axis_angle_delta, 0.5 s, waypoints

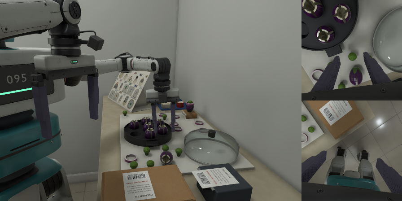R 302 41 257, 0 0 -100, 0 -100 0, 128. L 364 429 110, 10 1 -99, 87 49 9, 60. Base. Camera 707 -259 455, -49 82 -28, 85 52 2

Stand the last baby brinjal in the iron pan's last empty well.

right position: 0.0 0.0 0.0; rotation: 0.79 0.62 0.07 0.1
left position: 5.9 -9.4 -2.0; rotation: 0.81 0.54 -0.22 34.2
base: 0.0 0.0 0.0
